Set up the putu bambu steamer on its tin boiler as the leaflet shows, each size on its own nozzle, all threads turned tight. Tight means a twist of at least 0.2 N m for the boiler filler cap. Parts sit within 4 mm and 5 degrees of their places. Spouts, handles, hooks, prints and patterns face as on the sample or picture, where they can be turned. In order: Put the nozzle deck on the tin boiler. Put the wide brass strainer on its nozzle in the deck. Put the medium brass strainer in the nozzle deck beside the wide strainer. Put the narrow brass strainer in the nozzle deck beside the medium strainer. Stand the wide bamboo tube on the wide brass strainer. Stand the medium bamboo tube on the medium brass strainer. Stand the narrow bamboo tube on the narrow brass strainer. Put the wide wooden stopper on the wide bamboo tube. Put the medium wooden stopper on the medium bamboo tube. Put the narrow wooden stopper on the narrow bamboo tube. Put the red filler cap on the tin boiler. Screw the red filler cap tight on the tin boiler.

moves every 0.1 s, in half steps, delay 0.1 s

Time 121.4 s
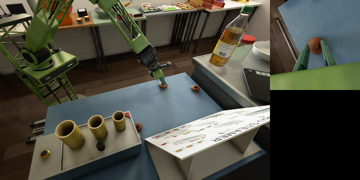C546 R547641399553585504508500400035e436505421

R508518501
hold
R500502500
hold
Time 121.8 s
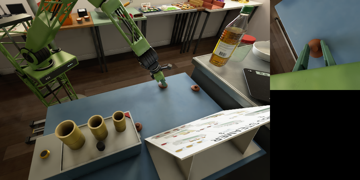C546 R549644399553585504508500400035e438508421

R500500500500500500465
hold
hold
R500502500
hold
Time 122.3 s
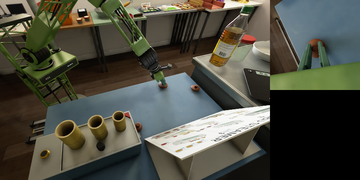C546 R549644399553585504508500400019e438508421

hold
hold
hold
R496482498
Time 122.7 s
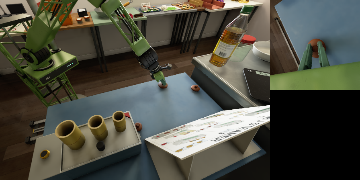C546 R549645399553585504508500400018e438508421

R489462493500502500500
R467454475500506500500
R447460457500510500500
R431460443500514500500
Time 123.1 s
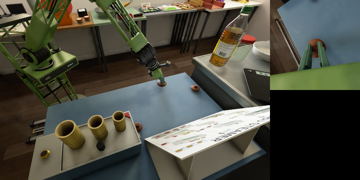C546 R544637396553585502505500400018e434503421

R423458438500518502500
R419460436500520502500
R419460436500522500500
R421460436500522500500
